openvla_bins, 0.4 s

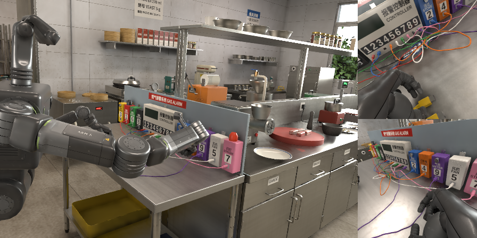R -24 145 1179, -65 62 44, 44 -16 88, 14, tips 17 27 106, 17 67 108, 6 43 74, -10 40 66, -22 39 59. L -410 146 1556, 9 99 6, -83 11 -55, 24, tips 15 -27 124, 24 -66 125, 6 -67 125, -10 -40 66, -21 -39 59. Base. Camera 526, 6 -98 -21

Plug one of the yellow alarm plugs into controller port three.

128 128 128 128 128 128 36 128 128 128 128 128 128 128 128 128 128 128 128 128 128 128 128 136 129 128 128 128 66 128 128 128 128 128 128 128 128 128 128 128 128 128 128 128 128 128 128
